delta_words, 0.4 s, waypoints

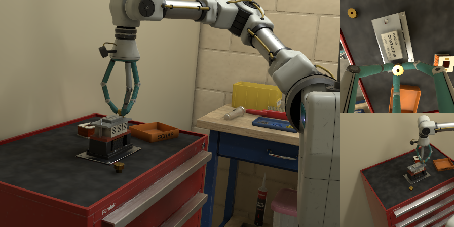R -118 277 1201, 0 100 0, -36 0 93, 18, tips 0 -14 198, 14 9 199, -14 6 199. Base. Camera 392, 2 22 97, 100 -7 0

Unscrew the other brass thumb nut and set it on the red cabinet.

R up 1 near 1 ccw 2 close 15t500517494i479481490m526492489 B500500500
